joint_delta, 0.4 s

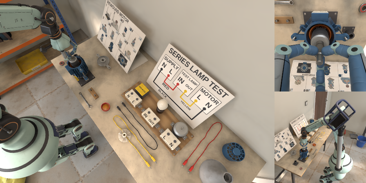R joints -27 8 107 -7 56 -29, 384 183 208, 3 -1 -100, 51 86 0, 9, tips 0 -13 132, 10 6 132, -11 7 133. Torso joints 244. Base. Camera 328 -475 865, 28 33 -90, 76 -65 0

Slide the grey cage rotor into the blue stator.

R501505508499487501505t500521481i474486470m528483469
